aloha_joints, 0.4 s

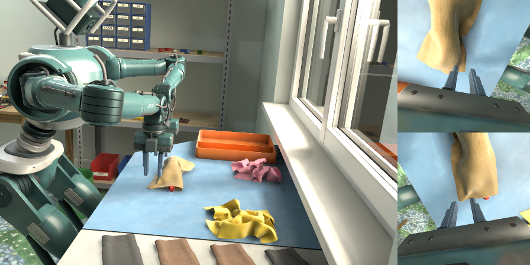R joints 96 44 -104 127 87 -80 -7, 346 -142 795, 0 0 -100, 100 -1 0, 30. L joints 94 26 -102 120 87 -79 4, 339 51 790, 1 0 -100, -100 0 -1, 26. Torso joints 264. Base. Camera 541 -1229 1242, -6 96 -28, 100 7 6
[1.643, 0.449, -1.787, 2.091, 1.527, -1.378, 0.065, 0.23, 1.667, 0.773, -1.811, 2.209, 1.520, -1.389, -0.125, 0.27, 0.264, 0.000, 0.000, 0.000]

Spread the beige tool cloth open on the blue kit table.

[1.643, 0.449, -1.787, 2.092, 1.526, -1.378, 0.065, 0.23, 1.653, 0.764, -1.813, 2.203, 1.508, -1.376, -0.135, 0.27, 0.264, 0.000, 0.000, 0.000]
